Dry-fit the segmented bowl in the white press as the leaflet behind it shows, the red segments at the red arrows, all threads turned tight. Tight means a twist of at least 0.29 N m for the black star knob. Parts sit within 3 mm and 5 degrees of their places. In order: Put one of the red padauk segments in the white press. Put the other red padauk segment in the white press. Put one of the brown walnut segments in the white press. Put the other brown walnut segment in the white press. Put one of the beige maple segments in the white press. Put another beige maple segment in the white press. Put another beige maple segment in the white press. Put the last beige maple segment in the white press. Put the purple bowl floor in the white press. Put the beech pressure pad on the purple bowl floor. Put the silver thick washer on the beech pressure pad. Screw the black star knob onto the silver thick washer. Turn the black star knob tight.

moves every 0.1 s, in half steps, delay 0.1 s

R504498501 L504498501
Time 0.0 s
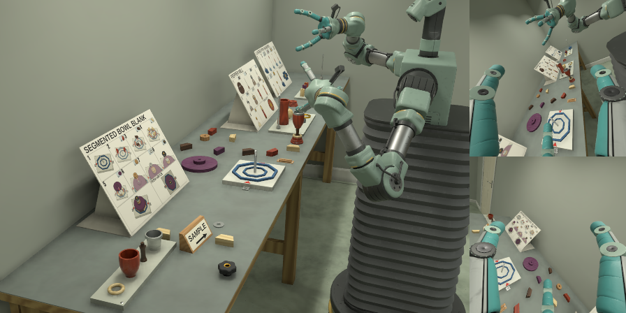C522 R567567739409507460461508592142t500418647i571541647m429541647e641600819 L563598638497507600600505503142t500582647i571459647m429459647e606650571

B501499503
B503498512
B507496525
B511494538
B514492550
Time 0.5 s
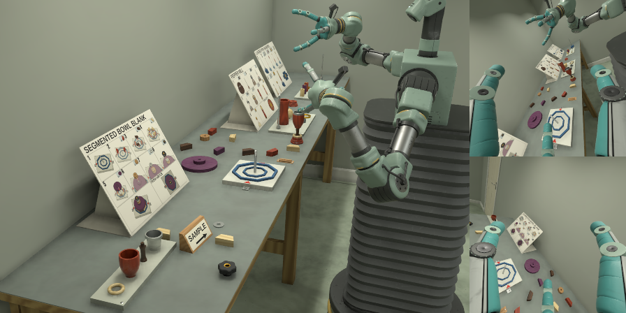C522 R561567733412507453453508588142t500418647i571541647m429541647e631600818 L565598632489507599599505511142t500582647i571459647m429459647e611650570

B517491560
B520490568
B522489574
B523488579
B523488582
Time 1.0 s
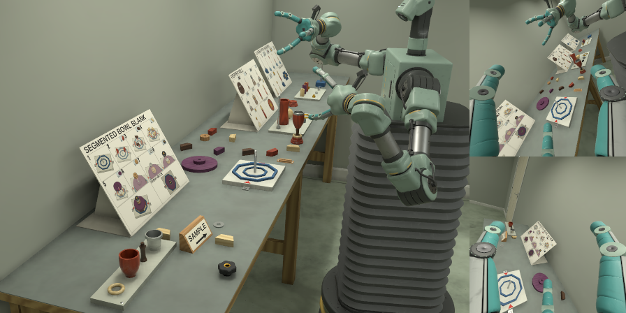C522 R545567714425507434435508575142t500418647i571541647m429541647e592600812 L572598616466507594594505533142t500582647i571459647m429459647e633650566

B523488582
B523489580
B522489576
B520490570
B517490561
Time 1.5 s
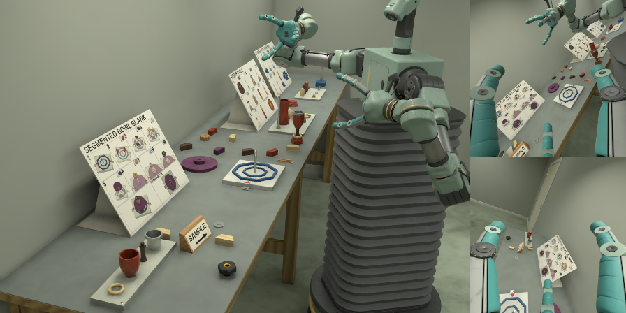C522 R532567686446507416417508555142t500418647i571541647m429541647e551600793 L585598600442507581581505558142t500582647i571459647m429459647e658650568

B515492551
B511494540
L503496503 B508496528
B504497515
hold
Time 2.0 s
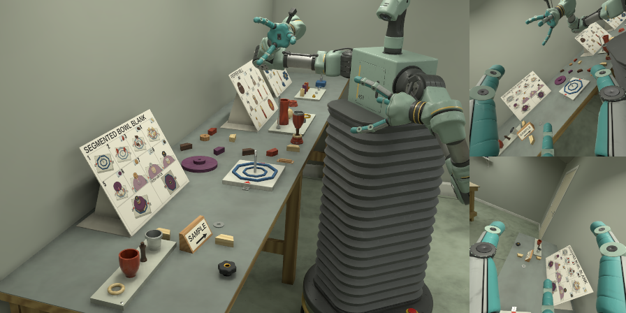C522 R529567672457507410410508543142t500418647i571541647m429541647e534600781 L593598593432507573573505568142t500582647i571459647m429459647e669650571

hold
hold
hold
hold
R484508506503504497500t500505500i496498500m504498500
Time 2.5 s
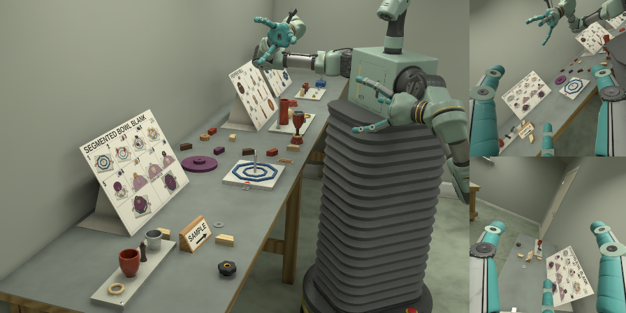C522 R530567673457507410410508543142t500418647i571541647m429541647e534600781 L593598593432507573573505568142t500582647i571459647m429459647e669650571

R466518509508508494500t500512500i490494500m510494500
R439532516513514491500t500511500i490494500m510494500
R421544521518516488500t500509499i491495499m509495499
R407558527521520485500t500506500i491495500m509495500
R399568533522522481500t500505500i490494500m510494500
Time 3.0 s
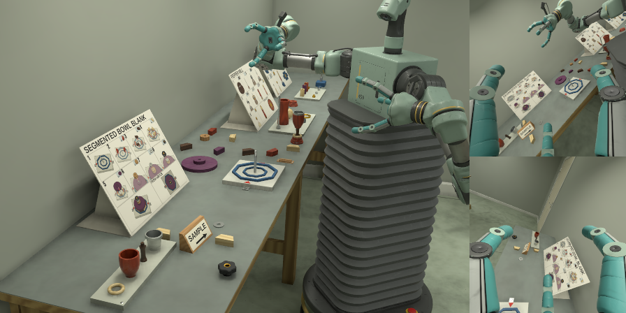C522 R515577676449521416416509553113t500434647i555532647m445532647e535601784 L593598593432507573573505568142t500582647i571459647m429459647e669650571

R399574542524522482500t500506500i490494500m510494500
R401576548524522480500t500507500i490494500m510494500
R405578554524522482500t500508500i490494500m510494500
R410580559523522479500t500508500i490494500m510494500
R415582563523520479500t500508500i490494500m510494500
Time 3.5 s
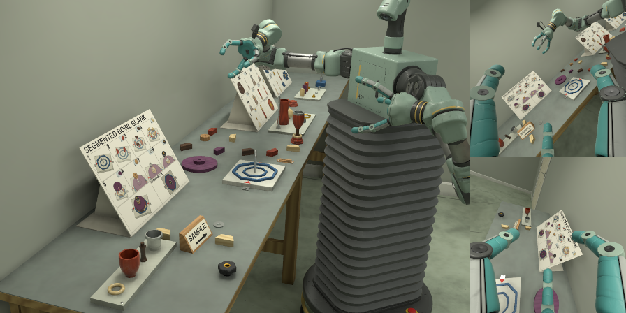C522 R495592685442540429426510566085t500444647i542524647m459524647e537602788 L593598593432507573573505568142t500582647i571459647m429459647e669650571

R420582569523520479500t500508500i489494500m511494500
R425582574523520479500t500509500i490494500m510494500
R430584578523520479500t500511500i495497500m505497500
R436584584521518479500t500512500i496498500m504498500
R442584587521518479500t500512500
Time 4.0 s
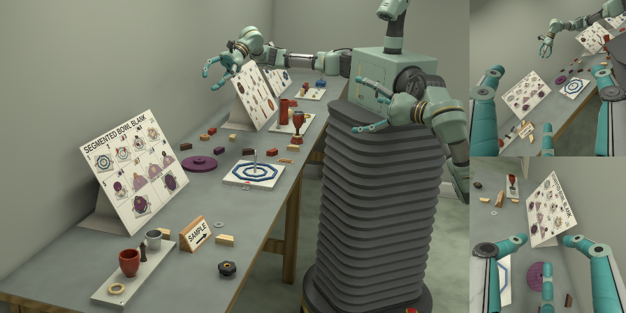C522 R479611701441559445437509577057t500459647i530517647m470517647e539603793 L593598593432507573573505568142t500582647i571459647m429459647e669650571

R447586591521518479500t500503499i493496498m507496498
R452584594521518479500t500511496i483490493m517490493
R457584598519516478500t500504499i497498499m503498499
R463582600519516478500t500510498i494496498m506496498
R468580603519516478500t500497502i510506503m490506503
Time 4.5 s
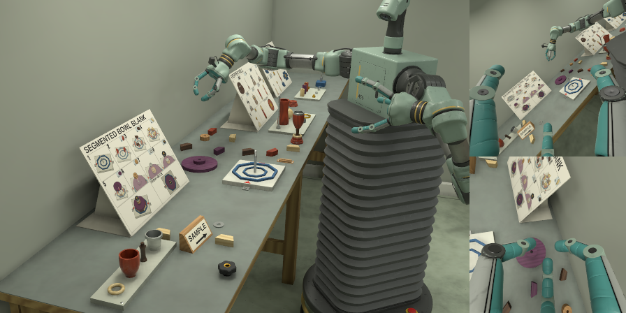C522 R469630721446575462449506586034t500471645i520511644m480511644e542605797 L593598594432507573573505568142t500582647i571459647m429459647e669650571

R474578605517516478500i508505503m492505503
R479576608517516478500t500495502
R486576613515516477500i503502501m497502501
R492574614514516479500
R498572616514516479500
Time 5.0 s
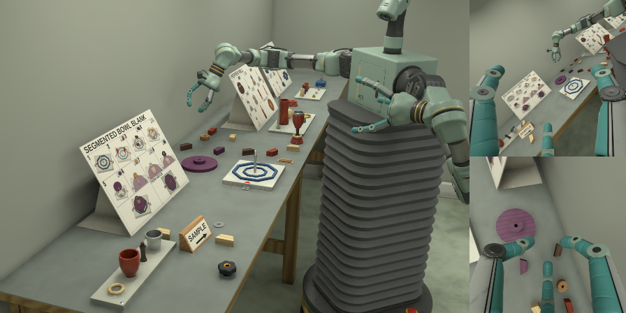C522 R464647744456587477460504591049t500467647i528516647m472516647e545607801 L593598594432507573573505568142t500582647i571459647m429459647e669650571

R502568617514516479500
R506566618515516477500
R511564620513518477500
R517560621512518479500
R523556621510516478500
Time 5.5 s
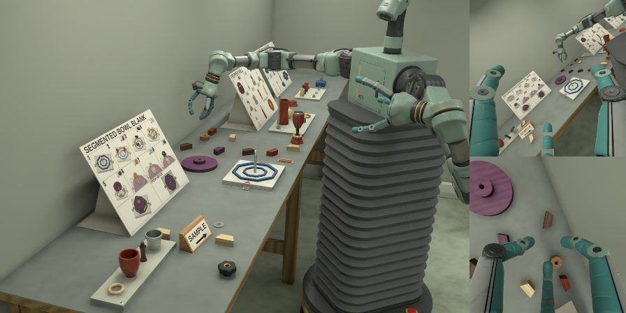C522 R466662770469595490471500596049t500467647i528516647m472516647e548608806 L593598594432507573573505568142t500582647i571459647m429459647e669650571

R529552623510516480500
R534550622510516480500
R538548621510516480500
R541542618510516480500
R540534607509516484500
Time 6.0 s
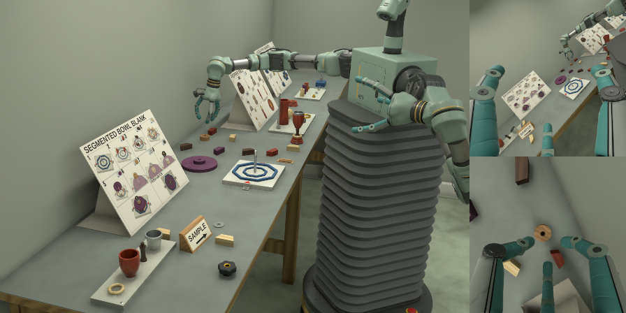C522 R473674796483599500482497598049t500467647i528516647m472516647e552609810 L593598594432507573573505568142t500582647i571459647m429459647e669650571

R537526590506514485500
R530518569505510489500
R520510539
R512502518
hold
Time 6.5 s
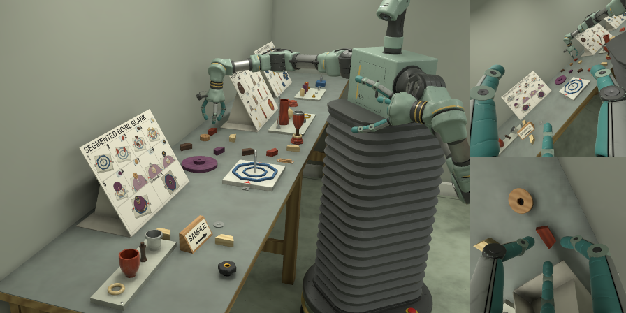C522 R478678809491599504489495599049t500467647i528516647m472516647e554610812 L593598594432507573573505568142t500582647i571459647m429459647e669650571

hold
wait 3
R502494499
hold
hold
hold
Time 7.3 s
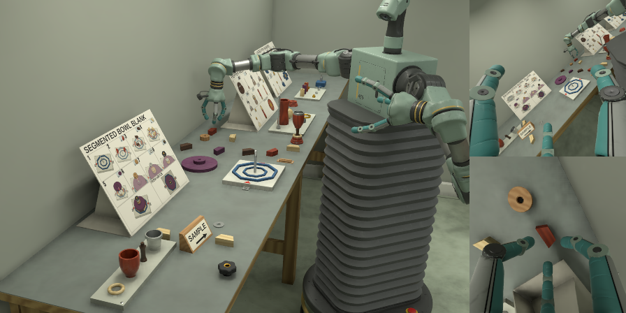C522 R478678809491599504489495599049t500467647i528516647m472516647e554610812 L593598594432507573573505568142t500582647i571459647m429459647e669650571

R502510499
R501522496
R501536496
R499542496
R501546496
R501544496t500504500i496498500m504498500
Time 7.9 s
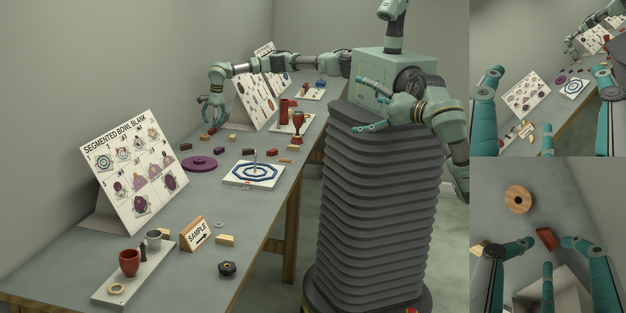C522 R478684809491599504489495599049t500467647i528516647m472516647e553613811 L593598594432507573573505568142t500582647i571459647m429459647e669650571

R502536499t500505500i496497500m504497500
R502528501t500505500i496497500m504497500
R502516501t500505500i495497500m505497500
Rt500505500i495498500m505498500
Rt500505500i495498500m505498500
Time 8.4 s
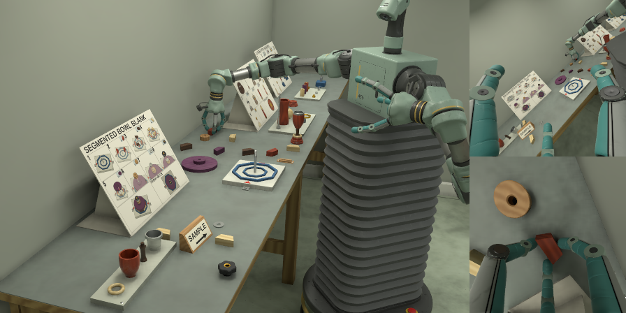C522 R478691809491599504489495599036t500474647i523513647m477513647e552616809 L593598594432507573573505568142t500582647i571459647m429459647e669650571

Rt500499500i500500499m505497500
Ri500500499m505497499
Rm506497499
Rt500501499i498499499m502500499
Rt500505499i493497498m505498498
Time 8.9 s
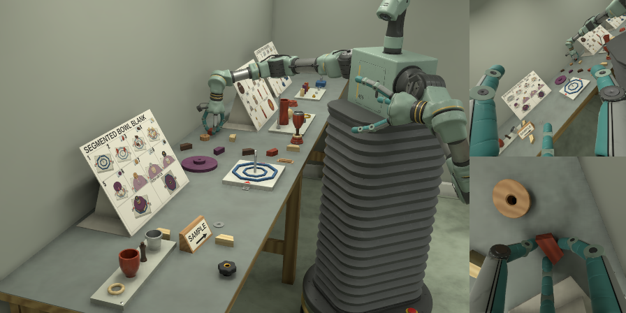C522 R478691809491599504489495599033t500474647i524513647m482509647e552616809 L593598594432507573573505568142t500582647i571459647m429459647e669650571

Rt500509497i489494496m509496495
Rt500509497i487493495m511495495
hold
hold
R502476499m507501498
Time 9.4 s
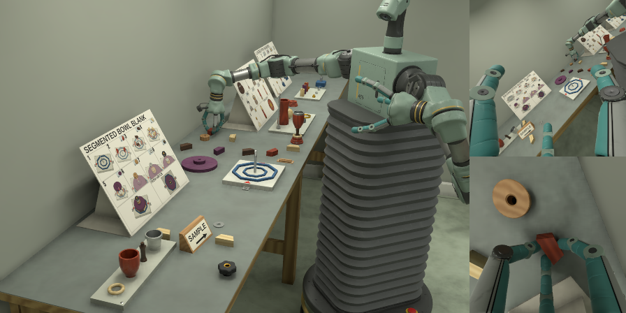C522 R478691808491599504489495599024t500481645i523513647m486504644e552616809 L593598594432507573573505568142t500582647i571459647m429459647e669650571

R500456492500502500500
R497444466500504500500
R495448436500508500500i488492495
R490460404499516502500m508502498
R487468380499524502500
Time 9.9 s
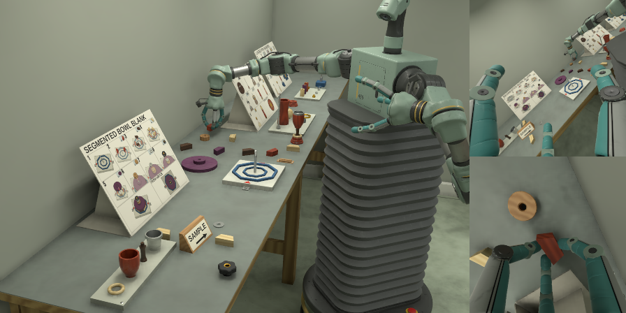C522 R477683802491599505492495599024t500481645i523513647m486504644e551612809 L593598594432507573573505568142t500582647i571459647m429459647e669650571

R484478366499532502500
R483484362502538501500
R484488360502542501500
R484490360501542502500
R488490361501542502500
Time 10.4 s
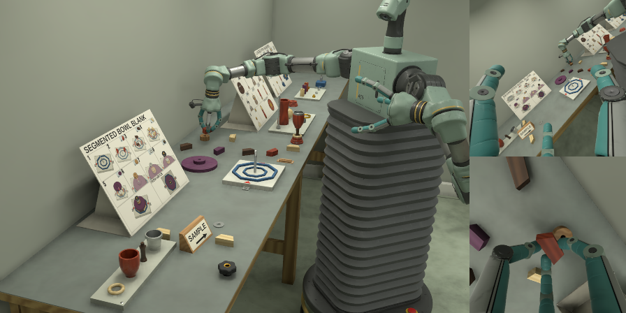C522 R473679774491599508517494598024t500481645i523513647m486505644e542613796 L593598594432507573573505568142t500582647i571459647m429459647e669650571

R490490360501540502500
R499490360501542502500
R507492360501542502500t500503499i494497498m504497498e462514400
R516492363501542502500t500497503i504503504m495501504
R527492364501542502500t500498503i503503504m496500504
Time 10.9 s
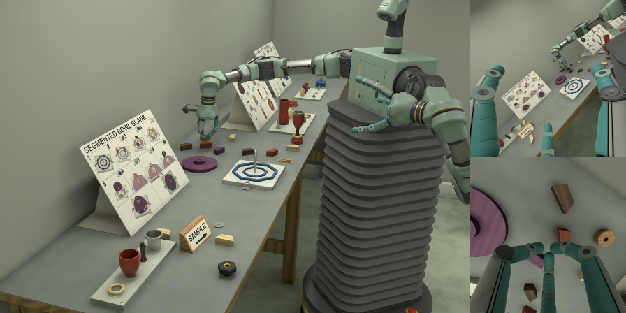C522 R472678744492599511546493589008t500485643i511506642m494505642e534614777 L593598594432507573573505568142t500582647i571459647m429459647e669650571

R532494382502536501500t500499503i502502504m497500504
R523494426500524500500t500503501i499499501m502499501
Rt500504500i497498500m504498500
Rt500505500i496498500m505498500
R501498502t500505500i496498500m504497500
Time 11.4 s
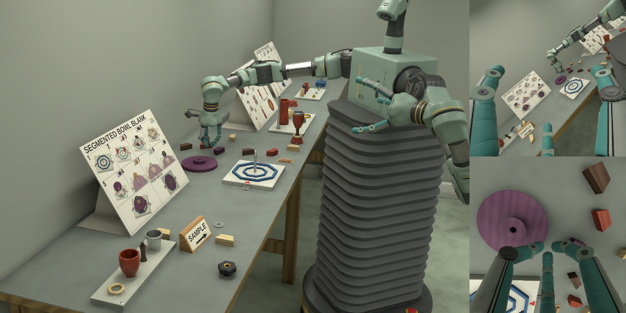C522 R476677726494599514562493578009t500486646i513507646m492505647e531615767 L593598593432507573573505568142t500582647i571459647m429459647e669650572

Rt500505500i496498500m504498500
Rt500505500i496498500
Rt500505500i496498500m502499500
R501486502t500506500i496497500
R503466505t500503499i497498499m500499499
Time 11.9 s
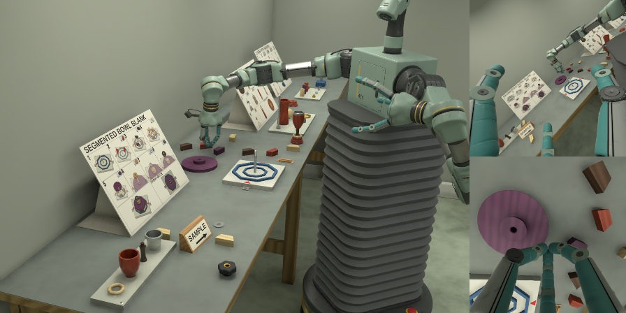C522 R476677726494599513562493578001t500492647i508505647m495504648e531615767 L593598593432507573573505568142t500582647i571459647m429459647e670650572

R501454513t500492499i506503499m492504499
R500454523t500484499i513508499m485508498
R498466537t500477499i520512499m479511499
R494476548i516509500
R493486560498502499500
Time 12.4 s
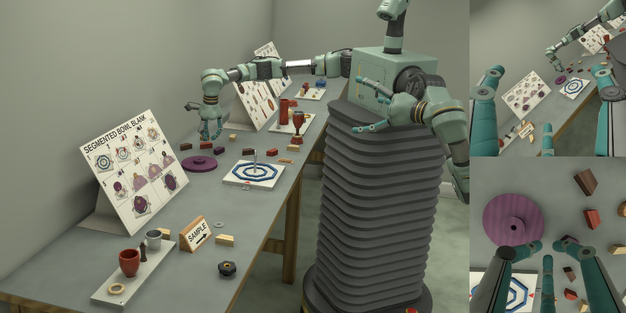C522 R476670730494599513562493578035t500474647i522513646m479512646e531610771 L593598593432507573573505568142t500582647i571459647m429459647e670650572

R493494569
R491498574
R492504577498502499500m499501500
R491508576
R491510574496502499500
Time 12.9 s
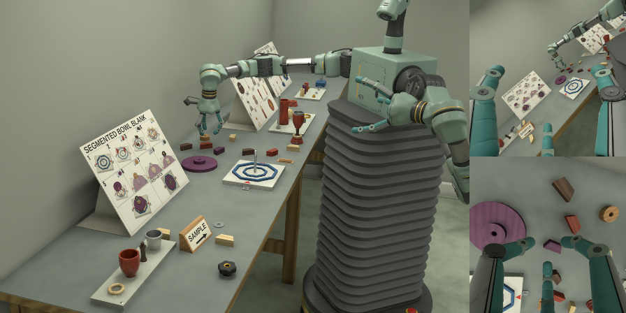C522 R474669744495599512563494577048t500468646i528516646m472516646e534609780 L593598594432507573573505568142t500582647i571459647m429459647e669650572

R492514571
R494516565
R494522557498500499500
R496524544
R497526532
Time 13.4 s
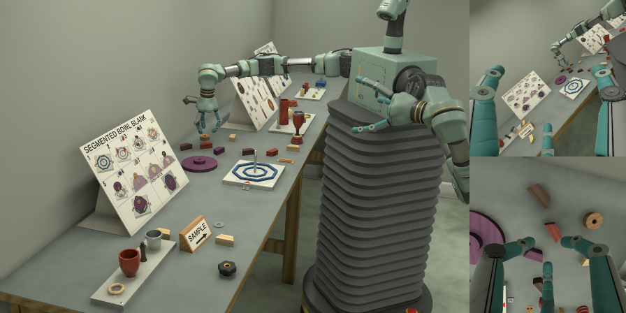C522 R472673758496599510563495577049t500468646i528516646m472516646e537611786 L593598594432507573573505568142t500582647i571459647m429459647e669650571

R500524521500502500500
R501518511
hold
hold
hold
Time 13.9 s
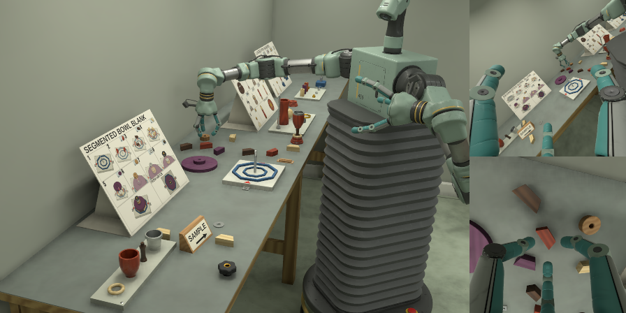C522 R471678761496599510564495577049t500468646i528516646m472516646e537613787 L593598594432507573573505568142t500582647i571459647m429459647e669650571

hold
hold
hold
R503498503
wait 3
R502500501
R502510499
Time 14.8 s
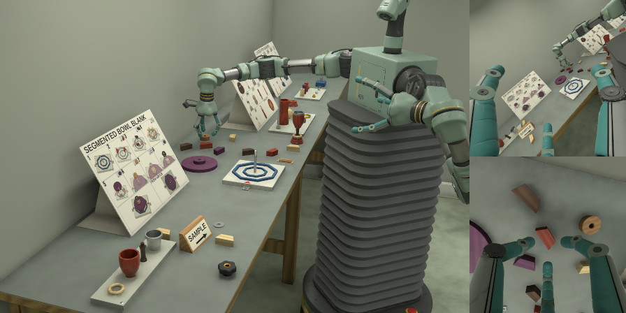C522 R472678761496599510564495577049t500468646i528516646m472516646e537613787 L593598594432507573573505568142t500582647i571459647m429459647e669650571

R503522497
R503536497498498499500
R502542499
R502544501
R502542501500500500500t500503500i497498500m503498500
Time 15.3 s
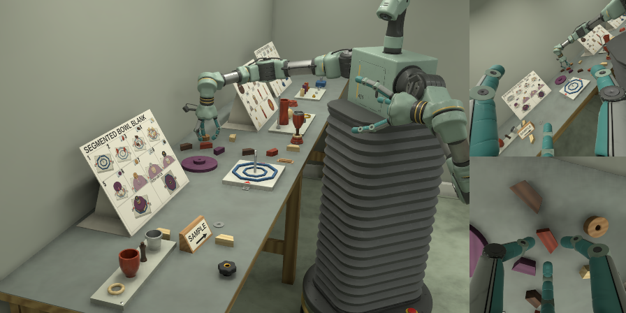C522 R472684761496599509564495577049t500468646i528516646m472516646e537617785 L593598594432507573573505568142t500582647i571459647m429459647e669650571

R502536501t500504500i496498500m504498500
R502528501t500504500i496498500m504498500
R502516501t500504500i496498500m504498500
Rt500504500i496498500m504498500
Rt500504500i496498500m504498500
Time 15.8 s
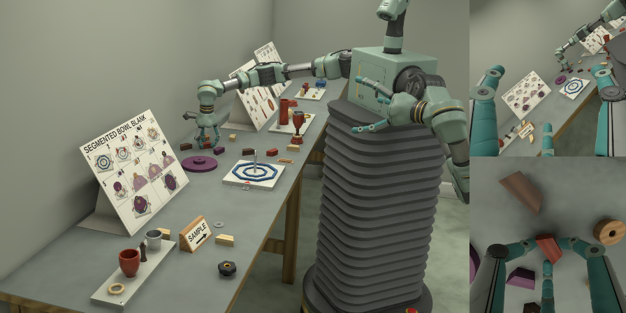C522 R472691760497599509564495577037t500474646i523513647m477513647e537620784 L593598594432507573573505568142t500582647i571459647m429459647e669650571

Rt500504500i500501500m504498500
Rt500499500m504497500
Rm505497500
Ri500499500m505497500
Rm501500499
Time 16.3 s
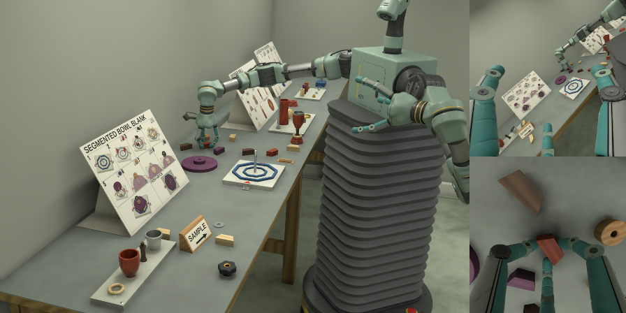C522 R472691760496599509564495577034t500474646i524514647m481510647e537620784 L593598594432507573573505568142t500582647i571459647m429459647e669650571

Rt500504499i495497498m504498498
Rt500508498i490495496m508496496
Rt500509497i488493495m511495495
hold
R504484501m508498497
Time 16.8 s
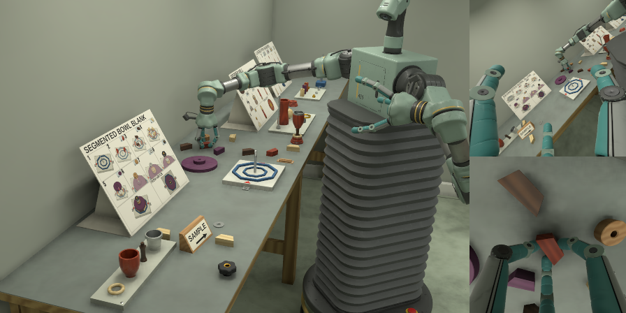C522 R472691760496599509564495577026t500480645i523513646m486505644e537620784 L593598594432507573573505568142t500582647i571459647m429459647e669650571

R504462501
R507436490m506501498e496476505
R517418470500504500500i488494495
R530416440500508500500
R544428413502516501500
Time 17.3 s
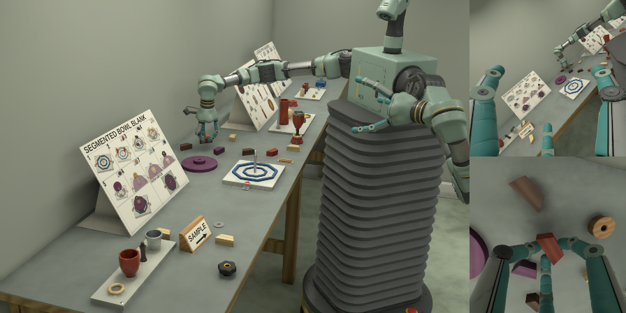C522 R473681758496599509564495576024t500481644i523513646m486504644e537615786 L593598594432507573573505568142t500582647i571459647m429459647e669650571

R554446393502522501500
R560464380504526499500m507501497
R563478375502528499500
R563488375504530499500
R563494375502530501500m507502498
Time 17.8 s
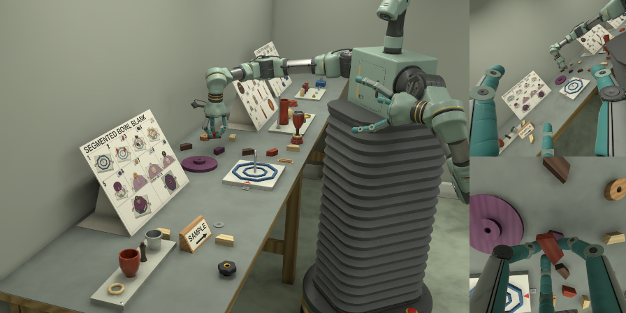C522 R484672734498599512576494564024t500481644i523513646m486504644e533613778 L593598593432507573573505568142t500582647i571459647m429459647e669650571

R563496375504530501500
R563496375502528501500e480504409
R563498375502528501500e482496403
R563498375502528499500e487494401
R563500376502530499500
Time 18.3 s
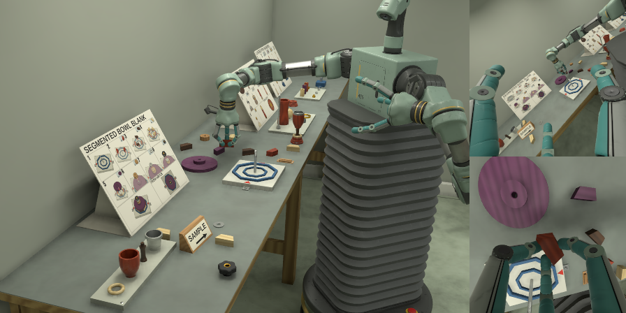C522 R497672707500599515588493546024t500481644i523513646m486504644e529613759 L593598593432507573573505568142t500582647i571459647m429459647e670650572

R563500376502530499500
R563502376502530501500t500502500e502498386
R560510380502528501500m508502498e508504379
R557518387502526501500t500502499e516514388
R550528406502522499500e521524400
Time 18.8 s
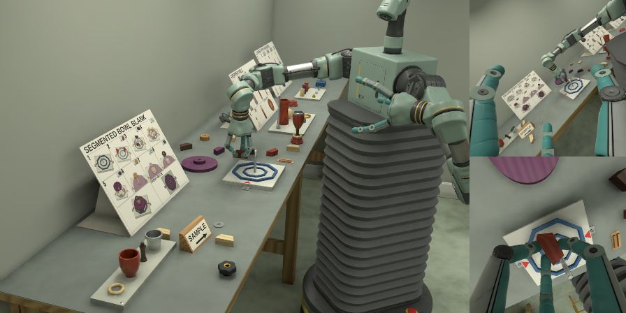C522 R511673678504598517597492525024t500481645i523513646m486504644e530613736 L593598593432507573573505568142t500582647i571459647m429459647e669650571

R536536431502516501500m508503497e520522424
R522532460500510500500e513512454
R511522484
R505508497
hold
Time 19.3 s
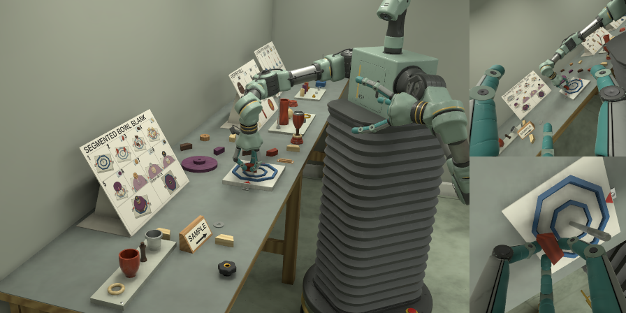C522 R516679669506598517598491517024t500481644i523513646m487504644e532616726 L593598593432507573573505568142t500582647i571459647m429459647e669650571

hold
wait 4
R501496504
Ri488494496
hold
hold
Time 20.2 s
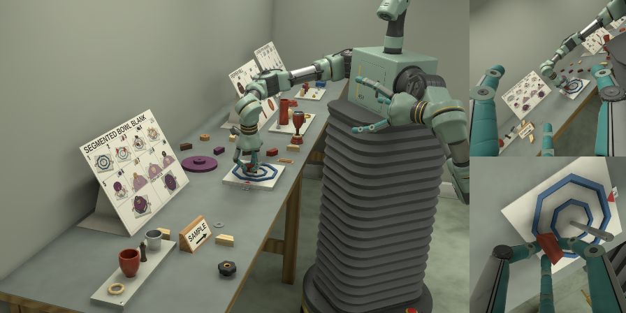C522 R516679669506598517598491517024t500481644i524513646m487505644e532616727 L593598593432507573573505568142t500582647i571459647m429459647e669650571

R501508504500496500500t500501500i487494495
R501518504500494500500
R502524507
R502522507
R502518507500498500500
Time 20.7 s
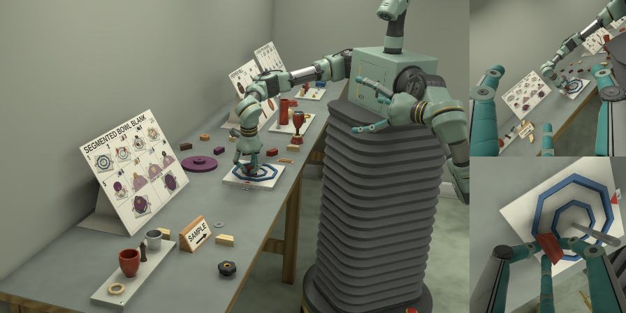C522 R516683669506598517598491519024t500481645i524514646m487505644e533618727 L593598593432507573573505568142t500582647i571459647m429459647e669650571

R503514505
R501512502
R502510501
R500510500
R501508502i490495496m505501498
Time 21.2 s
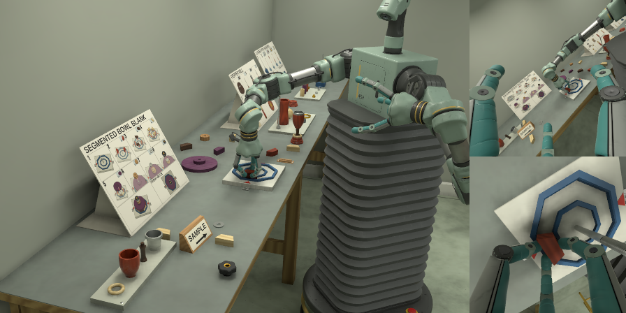C522 R516686669506598518598491520024t500481645i524514646m487505644e533620726 L593598593432507573573505568142t500582647i571459647m429459647e669650571

R501504502t500501500i496498499m502501499
R501502502t500498500i501500500m499500500
Rt500497501i502501500m498501500
Rt500495501i503501500m497502500
Rt500493501i503501499m496503500
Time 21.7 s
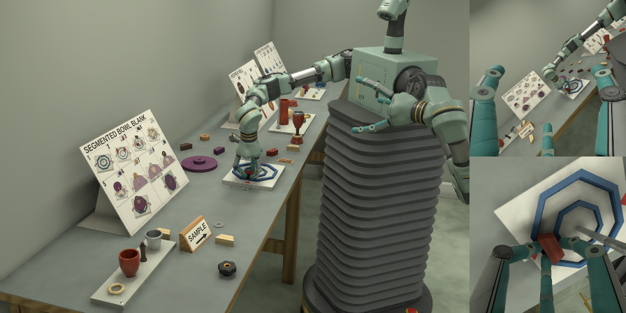C522 R516686669505598517598491520026t500482643i526515647m485505644e533620726 L593598593432507573573505568142t500582647i571459647m429459647e669650571

Rt500488503i504502500m491507502
Rt500486504i502501500m490509503
Rt500486504i499500500m489509503
R501490502t500488503i497498500m490508503
R501472498t500490502m491507502
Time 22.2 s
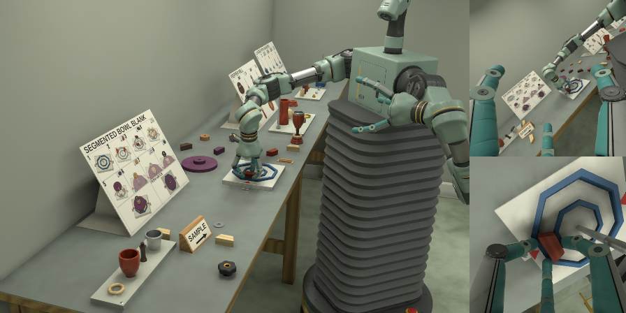C522 R516686669505598517598491520044t500471646i528517647m476513645e533620726 L594598593432507573573505568142t500582647i571459647m429459647e669650571

R500446500t500491501i501500500m491507502
R503416503500496500500t500501500i501501500m498502500
R509402519499486502500t500505499m502498499
R517398536498472501500m504497499
R521406556495456503500
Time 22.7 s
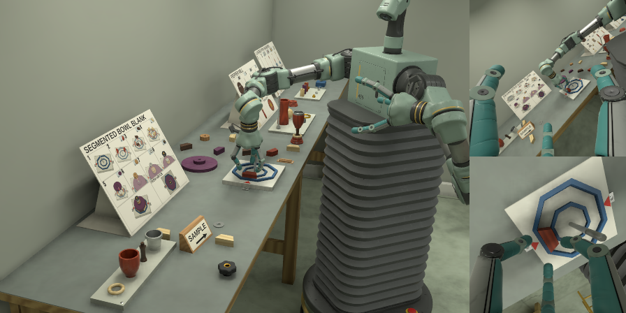C522 R516673670504598517597492524052t500466647i528516647m470518647e531609730 L593598593432507573573505568142t500582647i571459647m429459647e669650571

R527420574495440503500e483446589
R533436589493432502500m501499500e487458604
R536452598494426500500e493470610
R537464604492426500500
R538476607492426500500
